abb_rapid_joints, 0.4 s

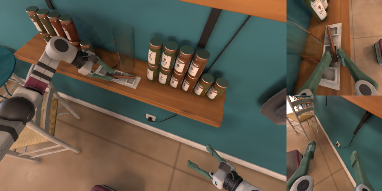R joints 16 44 60 -76 73 -82, 499 -311 833, 46 73 -50, 81 -58 -9, 100. L joints 67 29 29 -116 85 -85, 652 156 969, 29 -63 -72, -95 -25 -16, 19. Torso joints 687. Camera 315 -125 1479, 49 18 -86, 36 -93 1
T_ROB_R: MoveAbsJ [15.8,44.2,60.0,-75.8,72.6,-81.6], vmax, fine, tool0;
T_ROB_R: g_MoveTo 100.0;
T_ROB_L: MoveAbsJ [67.0,28.7,28.7,-116.4,84.9,-85.5], vmax, fine, tool0;
T_ROB_L: g_MoveTo 18.8;
Set_torso [686.5];

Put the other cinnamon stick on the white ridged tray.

T_ROB_R: MoveAbsJ [15.8,44.2,59.9,-75.8,72.6,-81.7], vmax, fine, tool0;
T_ROB_L: MoveAbsJ [68.5,29.4,31.3,-117.7,86.3,-80.5], vmax, fine, tool0;
